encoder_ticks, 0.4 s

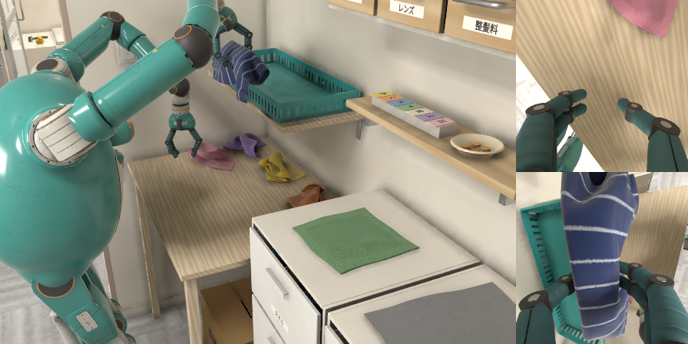R joints 122 35 -65 73 92 -103 -114, 506 4 499, 37 0 -93, -93 1 -37, 46, tips 0 -38 146, 12 25 146, -12 25 147. L joints 110 72 -124 114 -81 51 24, 402 283 124, 0 -1 -100, 87 -49 0, 44, tips 0 31 146, 12 -30 147, -12 -30 147. Torso joints 484. Base. Camera -13 -1398 868, 34 83 -43, 92 -39 -3
3437,2442,1309,2880,3099,882,756,46,0,-38,146,12,25,146,-12,25,147,3295,2866,643,3341,1122,2632,2326,44,0,31,146,12,-30,147,-12,-30,147,484,0,0,2048

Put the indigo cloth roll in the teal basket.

3437,2443,1309,2880,3100,882,755,31,0,-25,144,12,16,145,-12,15,144,3294,2865,643,3340,1122,2633,2326,44,0,31,146,12,-29,147,-12,-30,147,485,17,5,2048
